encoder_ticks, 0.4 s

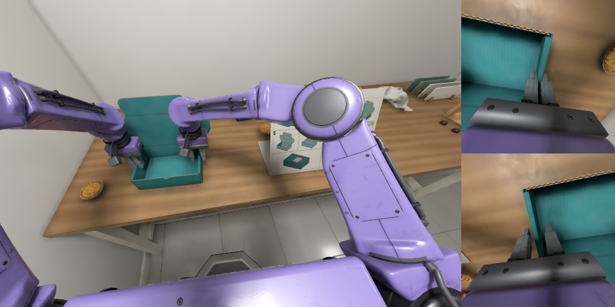R joints 122 -7 54 73 -21 -81 81, 500 75 72, 0 0 -100, -1 100 0, 30. L joints 149 3 -7 104 16 -53 6, 500 302 60, 0 0 -100, -1 100 0, 9. Torso joints 672. Base. Camera 125 -8 542, 62 -7 -78, -11 -99 0
3439,1970,2657,2875,1814,1129,2975,30,3748,2083,1969,3227,2225,1441,2116,9,672,0,0,2048

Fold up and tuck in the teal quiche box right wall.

3453,1909,2651,2799,1875,1003,3016,0,3747,2082,1970,3227,2225,1441,2116,0,673,0,0,2048
